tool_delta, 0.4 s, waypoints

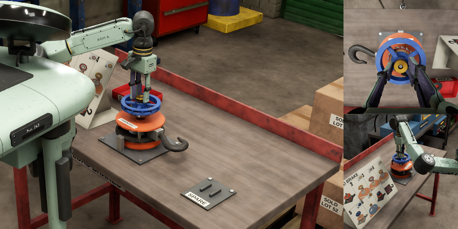R -59 824 1712, 0 100 -1, -71 0 70, 36. Base. Camera 1009, 2 46 89, 100 -5 0

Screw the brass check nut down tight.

R500500501500500500464
